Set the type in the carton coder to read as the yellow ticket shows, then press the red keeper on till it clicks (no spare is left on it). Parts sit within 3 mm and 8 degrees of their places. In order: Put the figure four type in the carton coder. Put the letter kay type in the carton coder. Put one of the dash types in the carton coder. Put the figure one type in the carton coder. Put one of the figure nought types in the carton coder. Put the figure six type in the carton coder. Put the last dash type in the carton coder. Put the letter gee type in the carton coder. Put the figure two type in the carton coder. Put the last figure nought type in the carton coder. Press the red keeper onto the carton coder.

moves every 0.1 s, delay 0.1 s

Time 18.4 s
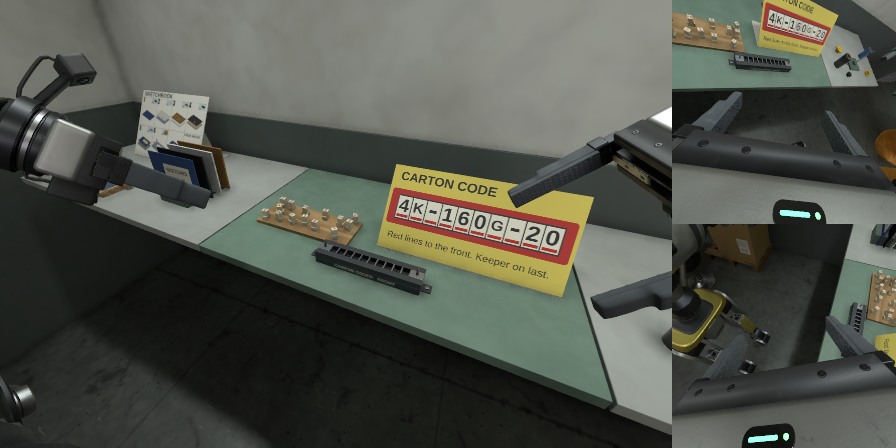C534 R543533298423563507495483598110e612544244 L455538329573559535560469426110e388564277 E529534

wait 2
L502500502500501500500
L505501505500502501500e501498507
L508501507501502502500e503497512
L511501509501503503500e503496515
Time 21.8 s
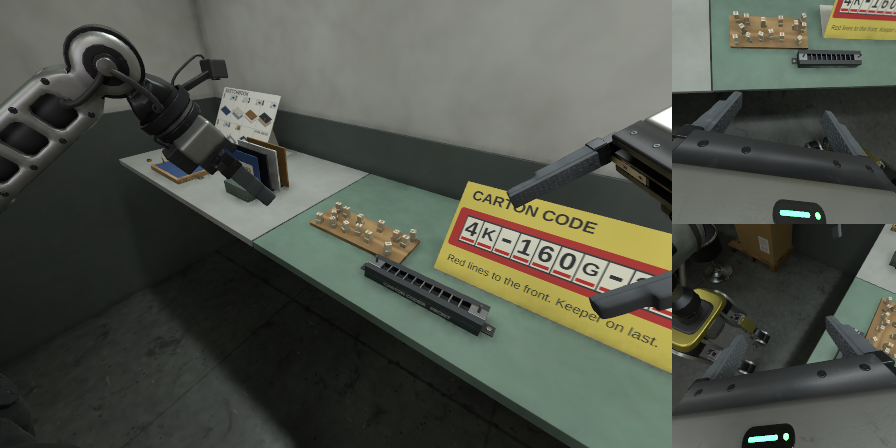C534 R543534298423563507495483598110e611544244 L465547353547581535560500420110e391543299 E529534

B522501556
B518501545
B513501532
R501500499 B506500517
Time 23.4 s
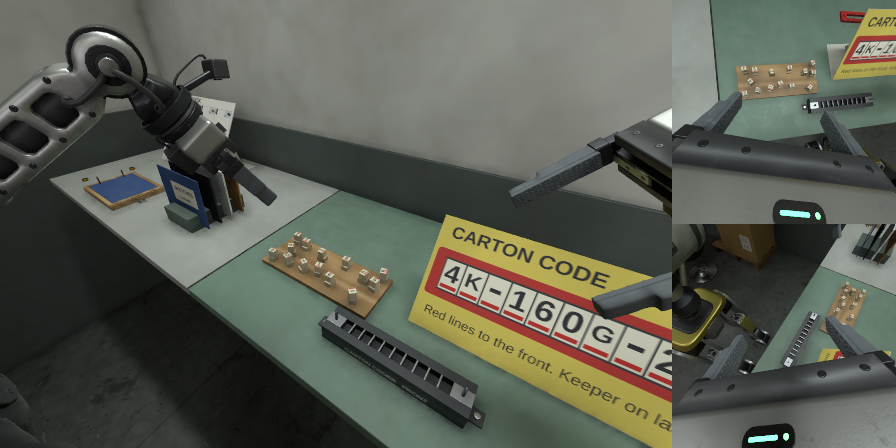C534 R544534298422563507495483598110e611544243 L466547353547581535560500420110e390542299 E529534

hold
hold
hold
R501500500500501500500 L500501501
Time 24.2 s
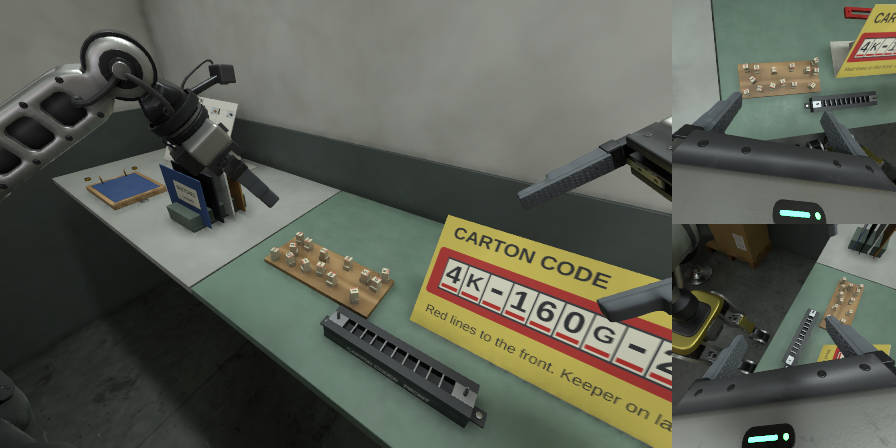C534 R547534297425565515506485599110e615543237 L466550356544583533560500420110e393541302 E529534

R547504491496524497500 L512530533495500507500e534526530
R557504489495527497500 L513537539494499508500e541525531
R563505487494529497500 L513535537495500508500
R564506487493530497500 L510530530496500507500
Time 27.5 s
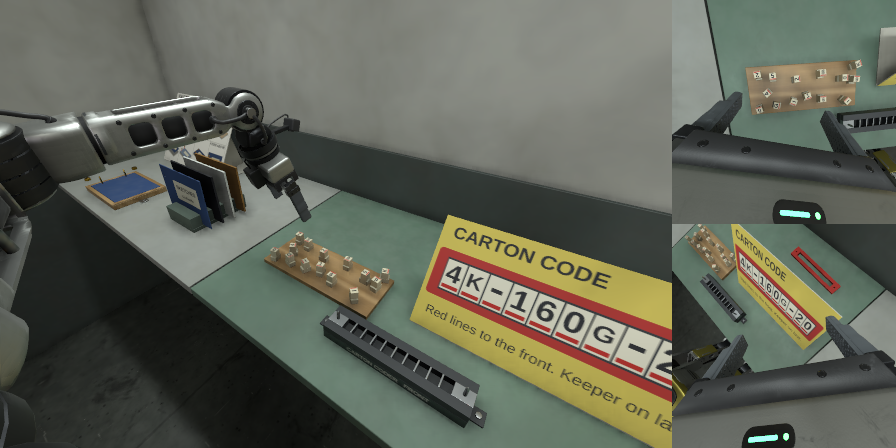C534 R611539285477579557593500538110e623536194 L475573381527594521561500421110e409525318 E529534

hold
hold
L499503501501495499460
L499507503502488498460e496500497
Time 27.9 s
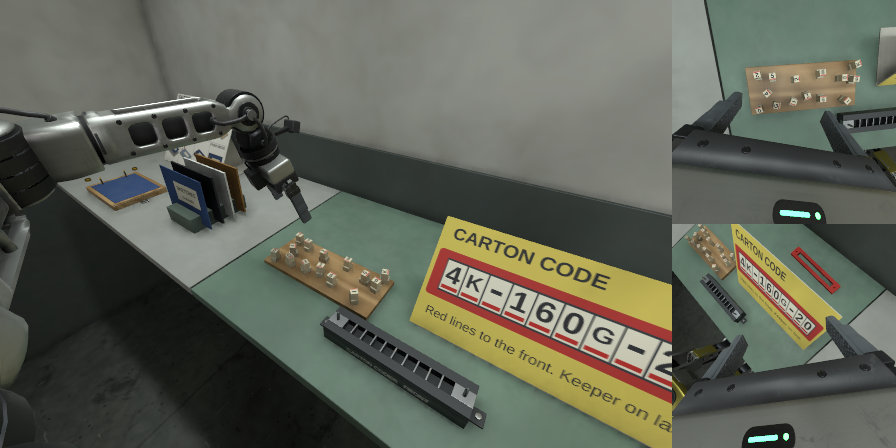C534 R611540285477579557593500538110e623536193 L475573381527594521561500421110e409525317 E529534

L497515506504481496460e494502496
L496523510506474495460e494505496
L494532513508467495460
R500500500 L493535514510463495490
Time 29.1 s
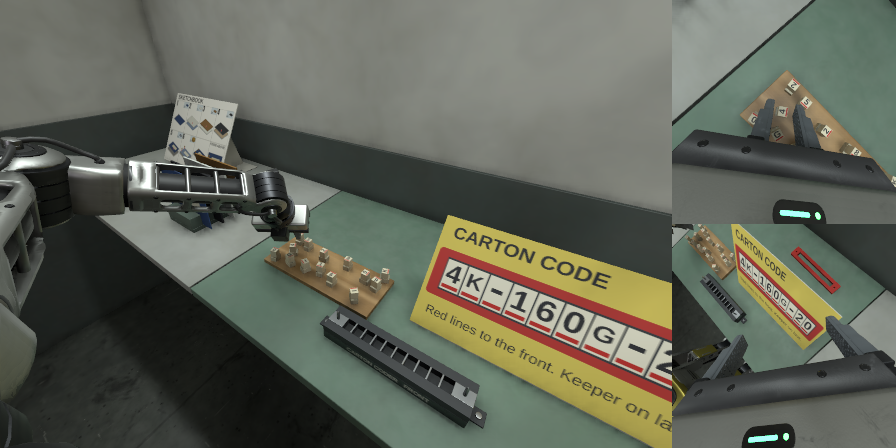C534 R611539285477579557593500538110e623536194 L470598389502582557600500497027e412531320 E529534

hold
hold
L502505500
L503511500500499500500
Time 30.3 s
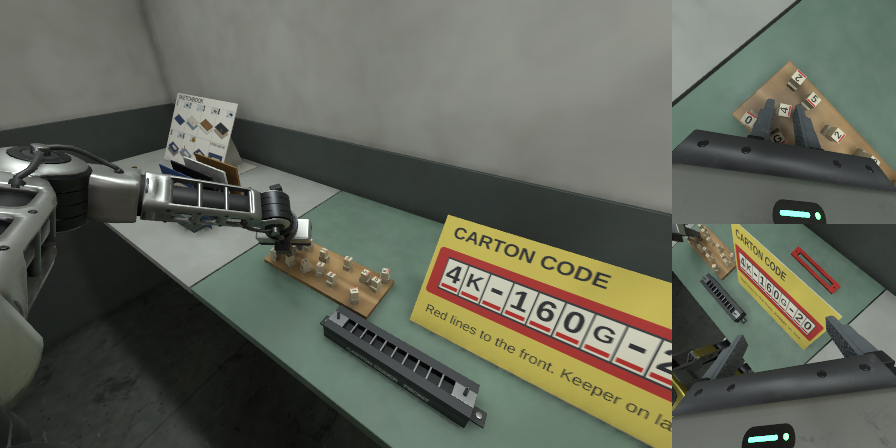C534 R611539285477579557593500538110e623536194 L471607389501582557600500498027e415533322 E529534

hold
L500500499500500500483
hold
hold
hold
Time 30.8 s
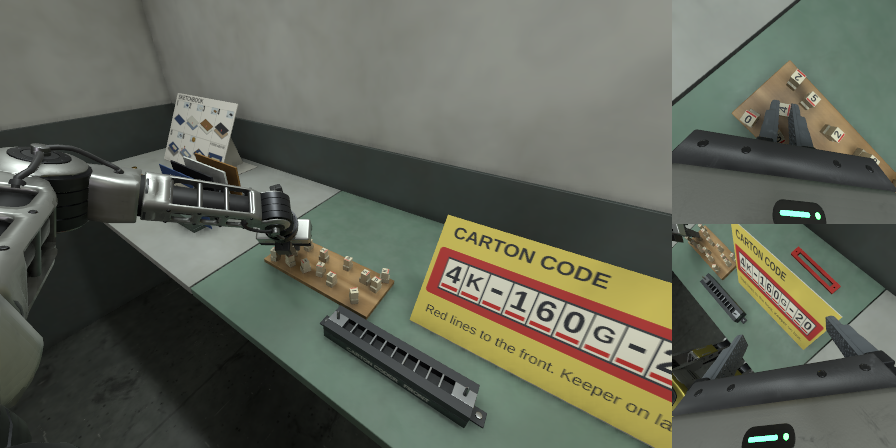C534 R611539285477579557593500538110e623536194 L471607389501582557600500498014e415533322 E529534

L500496500
L500489500
L501479499500503500500
L502469497500508500500
L506469489500519500500
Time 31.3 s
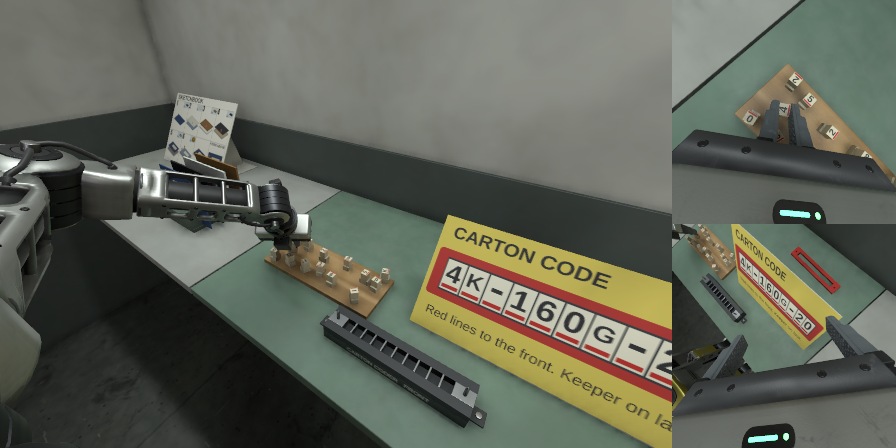C534 R611539285477579557593500538110e623536194 L471600389503582557600500494014e411530320 E529534

L514478476500532500500
L521488465500539500500
L524494460500541500500
L525498458500542500500
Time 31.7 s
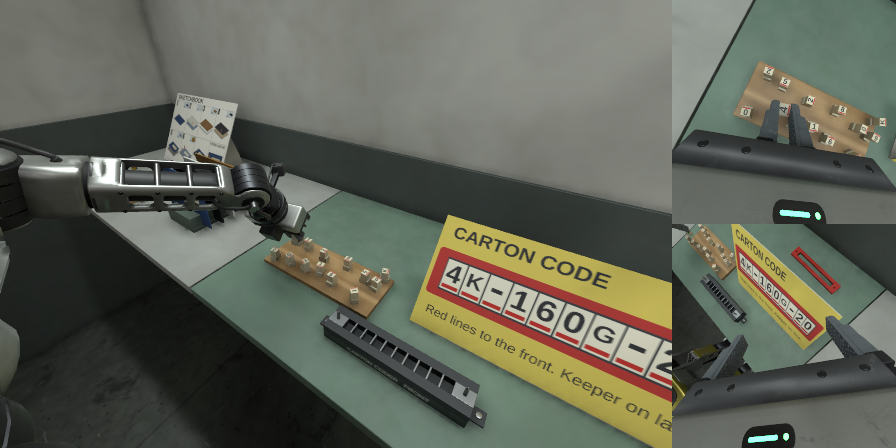C534 R611539285477579557593500538110e623536194 L478591377530582549585500448014e402530312 E529534

L526500457499542500500e493499493
L526501457499542500500e499498498
L526501457500542500500e505499504
L526501457500542500500e509500508
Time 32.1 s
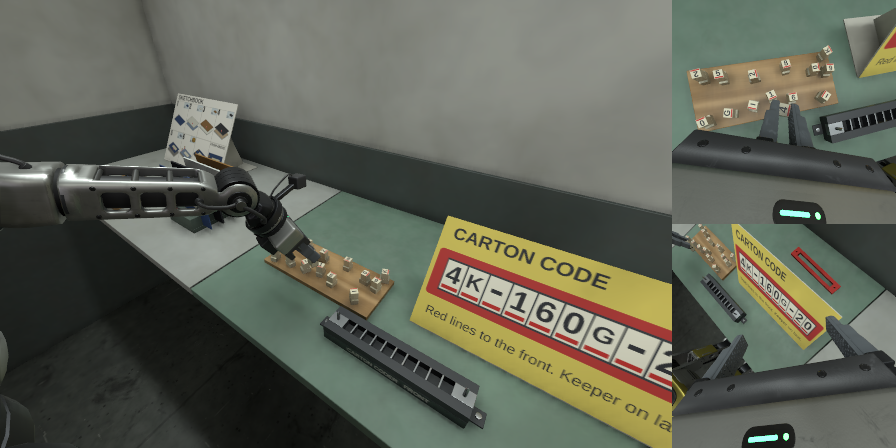C534 R611539285477579557593500538110e623536194 L490591358553582522538500407014e400530311 E529534

L526501456499542500500
L525502457499542500500
L524504460500542500500
L519508469500537499500
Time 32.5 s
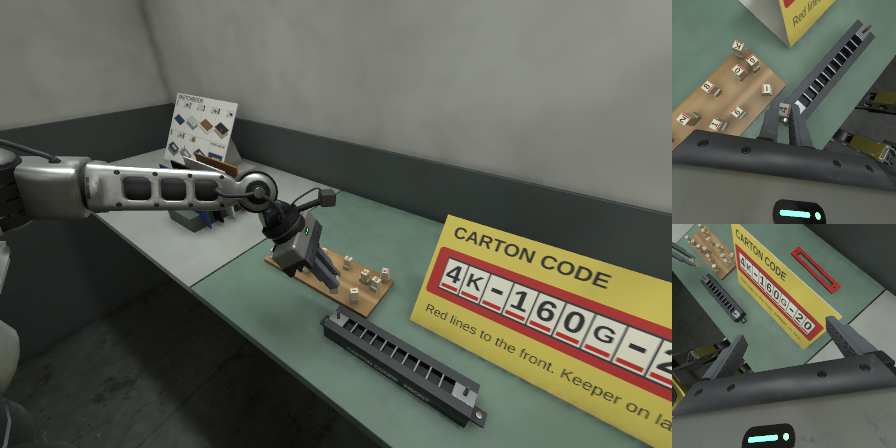C534 R611539285477579557593500538110e623536194 L500591342556582490483500402014e406530316 E529534

L511513481499528500500
L505516491500518500500
L502516497
L500512499
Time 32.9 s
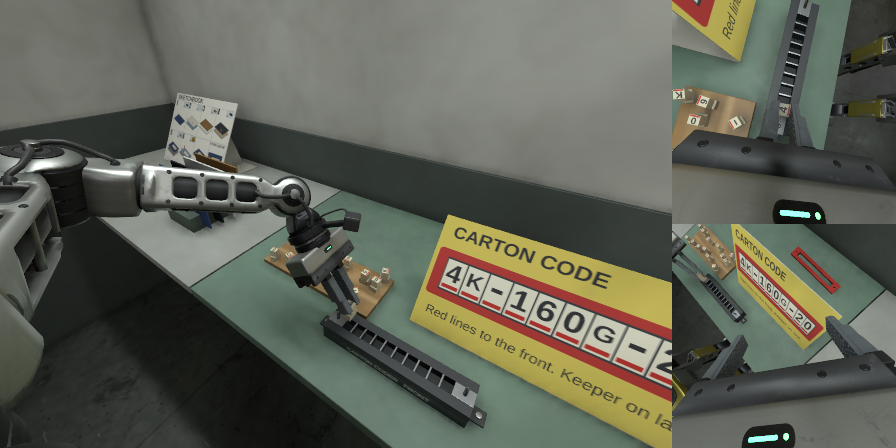C534 R611539285477579557593500538110e623536194 L505597332547582466441500419014e416533322 E529534

L500506500
L500503500
hold
hold
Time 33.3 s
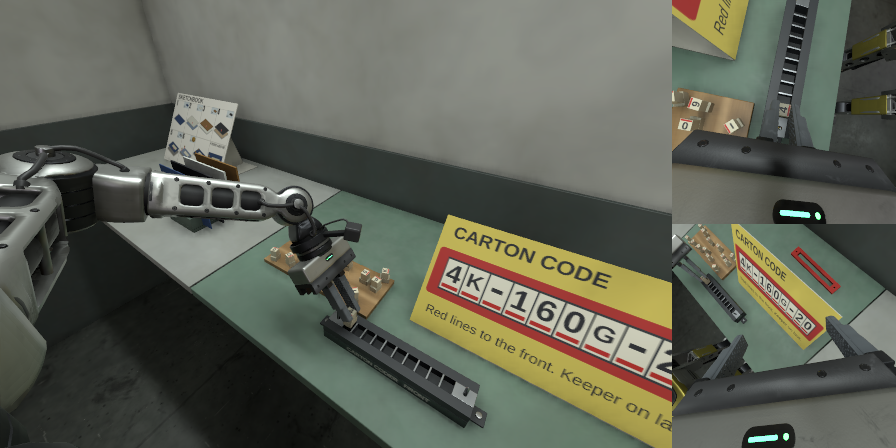C534 R611539285477579557593500538110e623536194 L505600332547582467442500419014e416534323 E529534

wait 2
L499502500
L499504500
L500505500e502499501
L500505500e504499502
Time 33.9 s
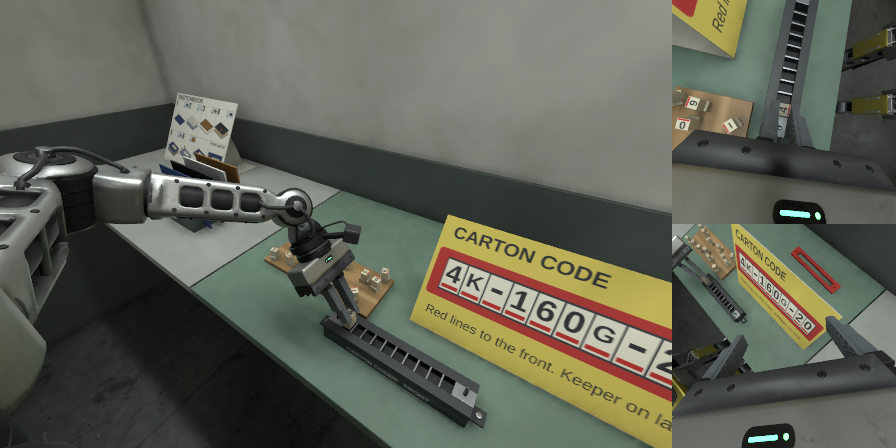C534 R611539285477579557593500538110e623536194 L505601332547582467442500419014e416534322 E529534

L500505500
L500506500
L500506500
L500505501
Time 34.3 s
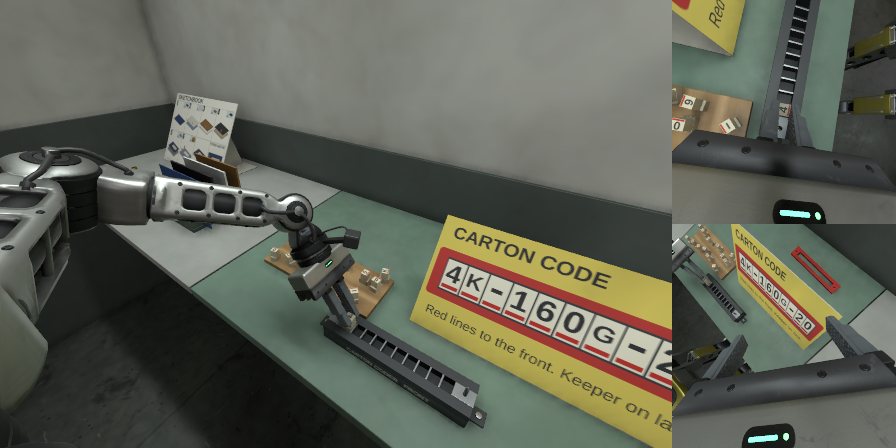C534 R611539285477579557593500538110e623536194 L505603332547582467442500419014e417535323 E529534

L500503501
L500502500
hold
hold
L500501500500500500513
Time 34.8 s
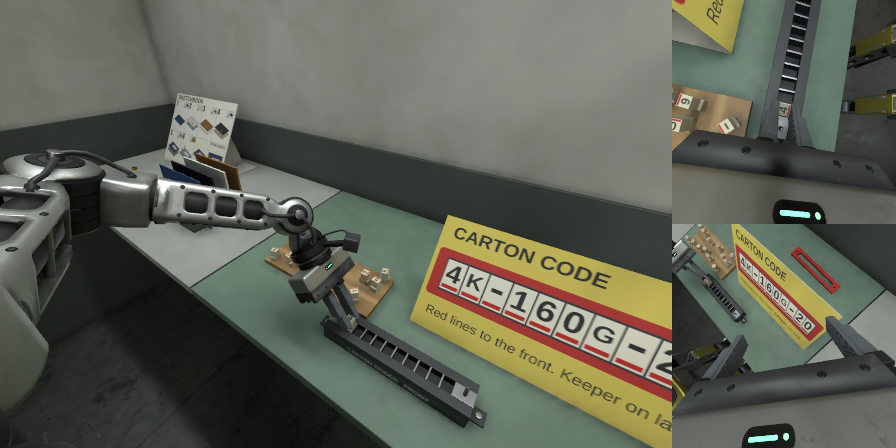C534 R611539285477579557593500538110e623536194 L505605332547582467442500419014e417535323 E529534

hold
L500501500
hold
L500498500
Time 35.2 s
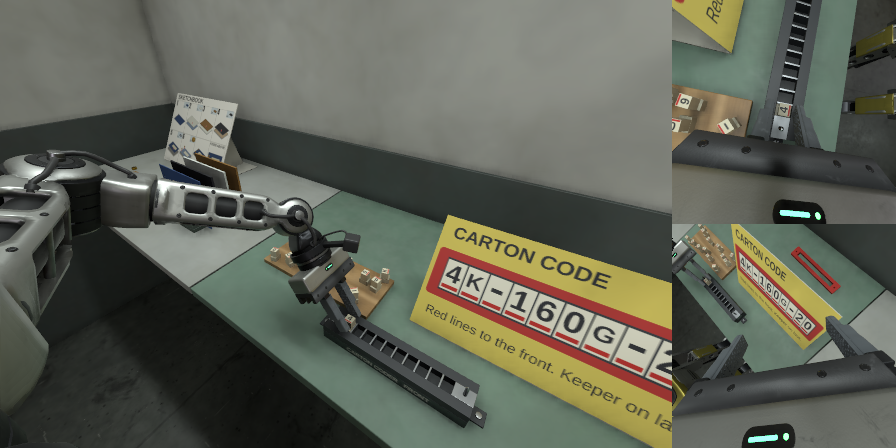C534 R611539285477579557593500538110e623536194 L505605332547582467442500419027e417535323 E529534

L500491500
L500483501500497500500
L503477506500487500500
L507475512500475500500
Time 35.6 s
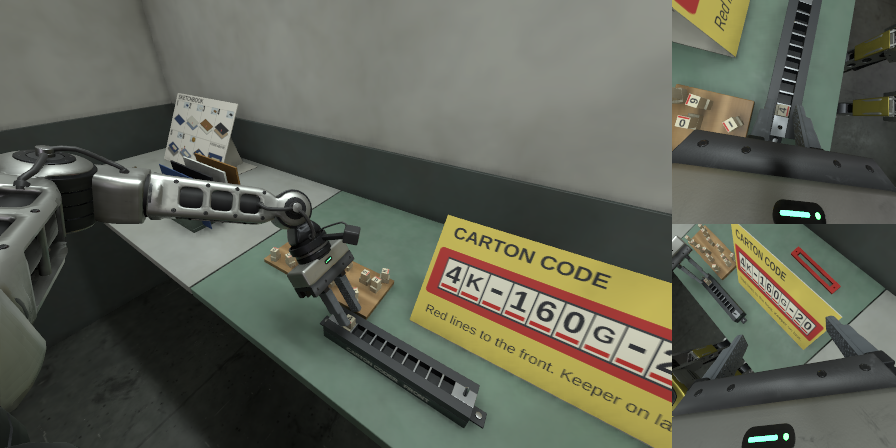C534 R611539285477579557593500538110e623536194 L505600332548582469445500416027e416534322 E529534

L512482520500466500500
L515492525500461500500e501488500
L515497526499462500500e506487503
L515498525499465500500
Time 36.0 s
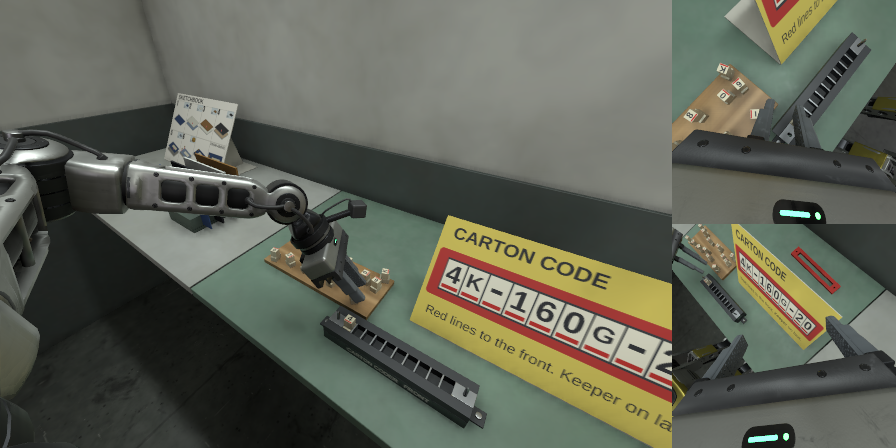C534 R611539285477579557593500538110e623536194 L512593343557582501501500400027e414528321 E529534

L514500525500466500500e516497508
L514500525500465500500e516510509
L514500526500464500500e520519511
Re500499500 L516501529500460500500e531517512
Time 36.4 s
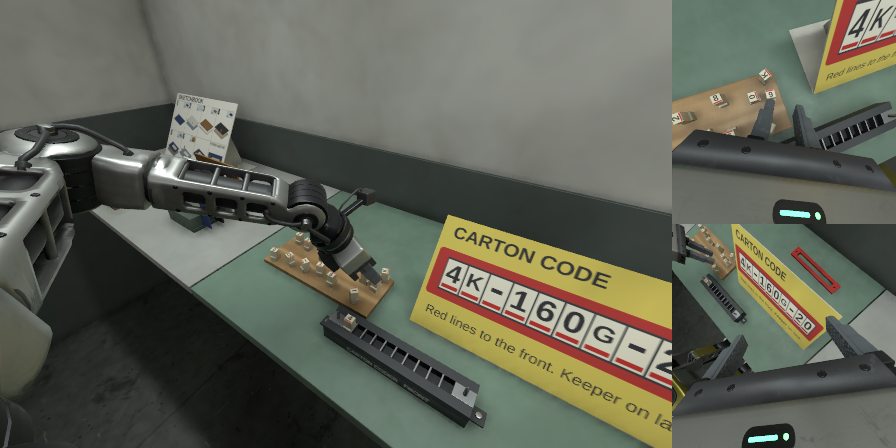C534 R611539285477579557593500538110e623536194 L517593353551582526545500411027e420529324 E529534

L517502531500457500500e543510514
L515503528501460500500
L511505521501467500500
L507507513500476500500
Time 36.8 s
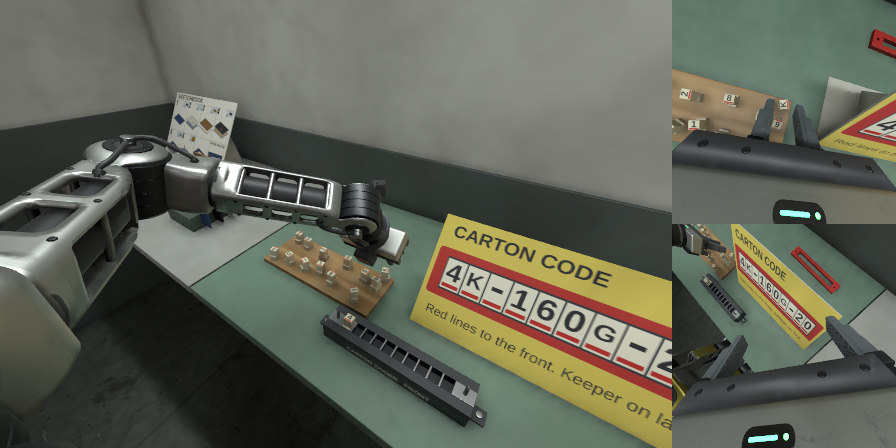C534 R611539285477579557593500538110e623535194 L524594365528582550587500451027e436533330 E529534

L503509507500484500500
L501507503500491500500
L500504501500495500500
hold
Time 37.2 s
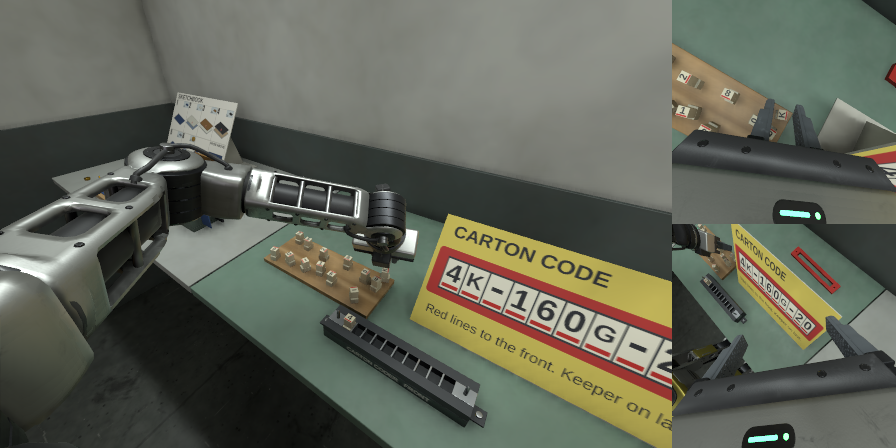C534 R611538285477579557593500538110e623535194 L525597368517582555596500471027e446536331 E529534

hold
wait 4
L499500500
hold
hold
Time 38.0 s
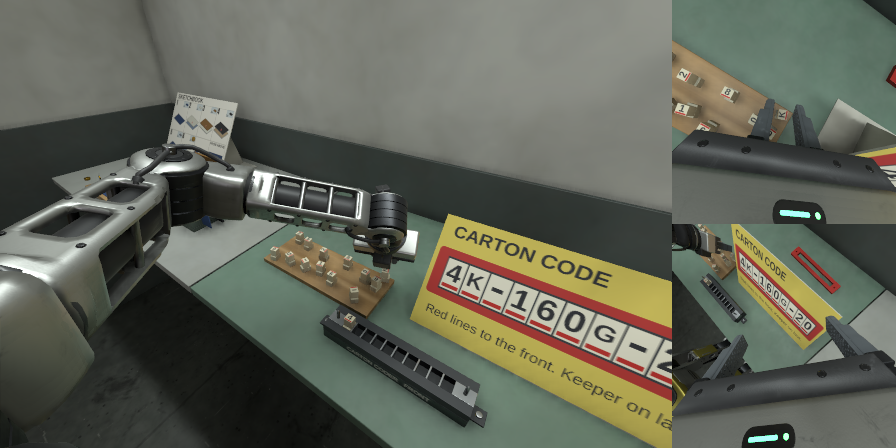C534 R611539285477579557593500538110e623535194 L525597368516582555596500472027e446536331 E529534

L501506499
L502512498
L502516499
L501516500
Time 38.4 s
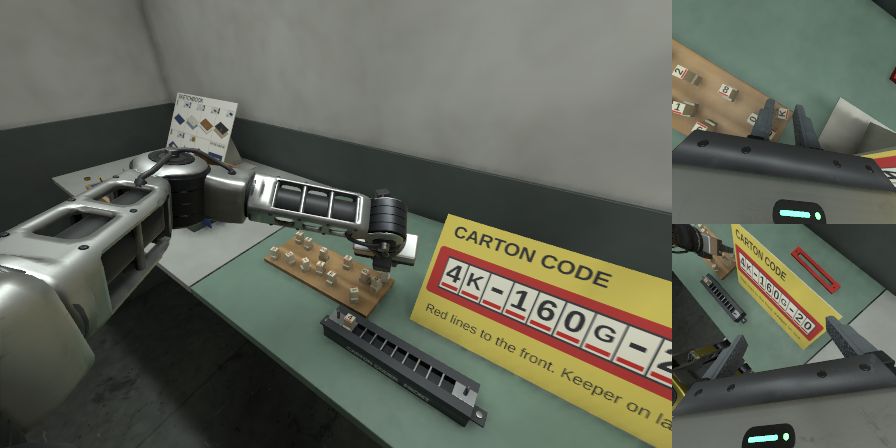C534 R611539285477579557593500538110e623535194 L526600367516582555596500472027e447537331 E529534

L500513500
L500508500
L500505500
L500503500
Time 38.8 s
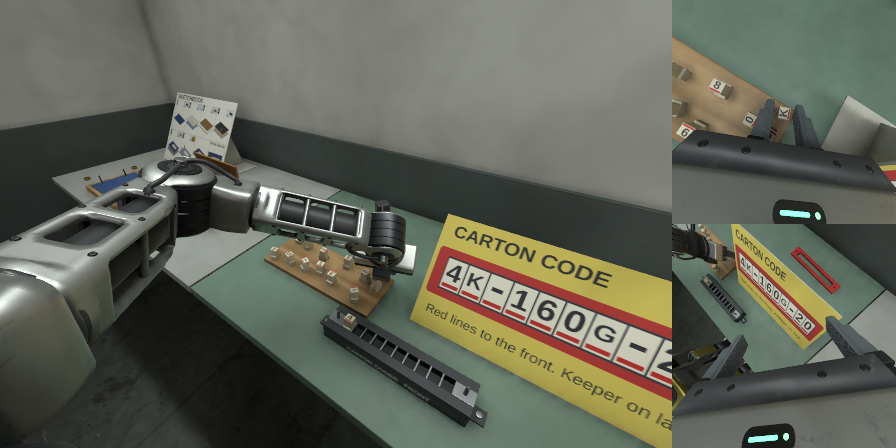C534 R611539285477579557593500538110e623535194 L526605367516582555596500472027e448540331 E529534

hold
hold
hold
L500500500500500500483
hold
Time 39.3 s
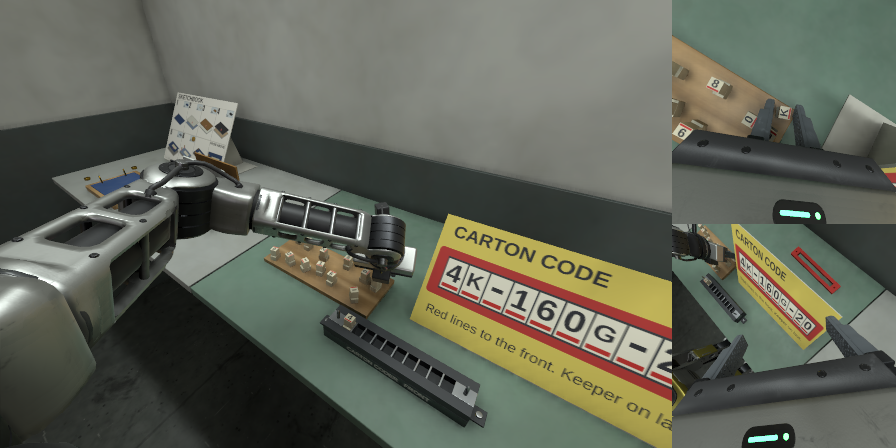C534 R611539285477579557593500538110e623535194 L526606367516582555596500472027e448541331 E529534

hold
hold
L500495500
L500488500
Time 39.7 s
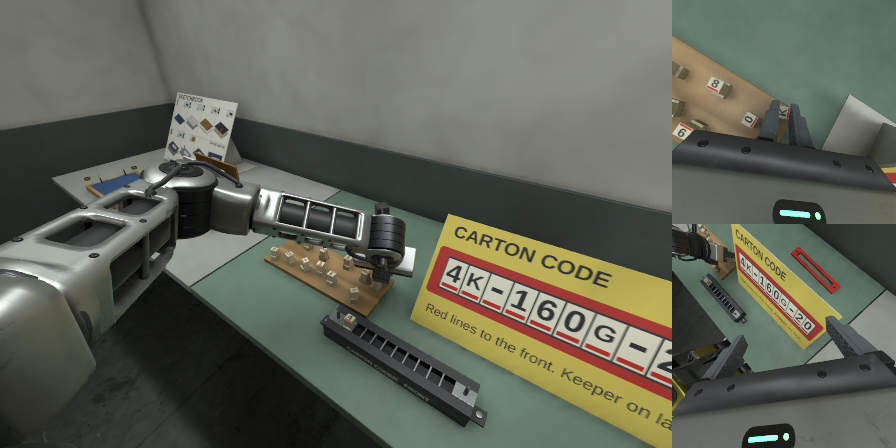C534 R611539285477579557593500538110e623535194 L526606367516582555596500472014e448541331 E529534

L500478499500503500500e495486501
L499469497500509500500e485481500
Re500498499 L495469490500520500500e472483498
Re500502500 L491479480500533500500e459486494
